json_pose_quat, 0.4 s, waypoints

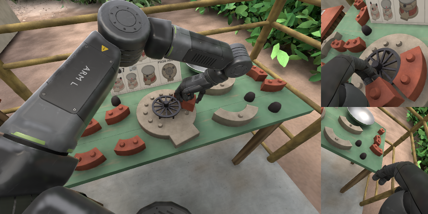R 329 -481 1194, 0 0 -100, 88 48 0, 85, tips 15 -3 125, 23 97 126, 6 97 126, -10 40 66, -21 39 60. L 511 90 925, 0 0 -100, 13 -99 0, 43, tips 15 -18 124, 24 -76 125, 7 -76 125, -10 -42 56, -22 -42 51. Base. Head 23 46. Camera 97 28 1350, 59 27 -76, 39 -92 -3
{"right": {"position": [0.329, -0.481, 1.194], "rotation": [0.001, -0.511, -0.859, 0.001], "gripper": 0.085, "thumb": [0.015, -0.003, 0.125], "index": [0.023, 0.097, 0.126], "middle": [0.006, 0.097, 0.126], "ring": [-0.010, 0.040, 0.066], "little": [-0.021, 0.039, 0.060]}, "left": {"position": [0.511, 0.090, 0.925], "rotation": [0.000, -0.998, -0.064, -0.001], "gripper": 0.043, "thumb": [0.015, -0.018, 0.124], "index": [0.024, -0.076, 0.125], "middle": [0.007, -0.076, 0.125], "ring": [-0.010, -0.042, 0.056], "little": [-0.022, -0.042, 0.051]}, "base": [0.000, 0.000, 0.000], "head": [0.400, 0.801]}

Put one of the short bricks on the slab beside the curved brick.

{"right": {"gripper": 0.086, "index": [0.023, 0.098, 0.126]}, "left": {"position": [0.511, 0.092, 0.881], "rotation": [0.001, -0.998, -0.064, -0.001], "gripper": 0.029, "thumb": [0.017, -0.050, 0.115], "index": [0.022, -0.058, 0.121], "middle": [0.005, -0.059, 0.120]}}
